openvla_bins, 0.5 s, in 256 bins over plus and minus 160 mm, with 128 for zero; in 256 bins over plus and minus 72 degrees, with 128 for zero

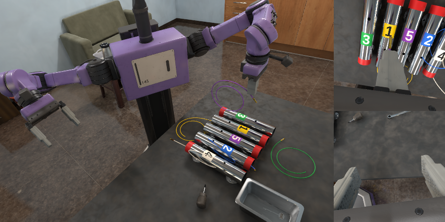R -333 68 648, 66 74 9, -58 59 -56, 94. L 313 -74 744, 15 75 65, -63 58 -52, 0. Base. Camera 737, -13 -75 -65

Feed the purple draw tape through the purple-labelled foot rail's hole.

128 128 128 128 128 128 255 107 136 126 140 166 163 0 128 128 128
